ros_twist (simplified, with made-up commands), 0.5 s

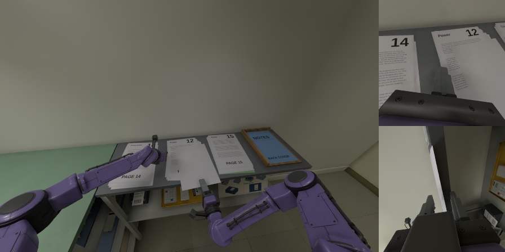R 472 -129 873, 98 9 -16, -16 -2 -99, 40. L 659 63 929, 64 -27 -72, -39 -92 0, 0. Base. Camera 137 -13 1510, 80 -12 -59, -15 -99 0

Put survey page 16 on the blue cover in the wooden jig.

right_twist: {linear: {x: -0.002, y: -0.001, z: 0.000}, angular: {x: -0.01, y: -0.02, z: 0.00}}
right_gripper: {position: 0.000}
left_twist: {linear: {x: -0.001, y: 0.001, z: 0.002}, angular: {x: 0.00, y: 0.00, z: 0.00}}
left_gripper: {position: 0.000}
cmd_vel: {linear: {x: 0.000, y: 0.000}, angular: {z: 0.000}}
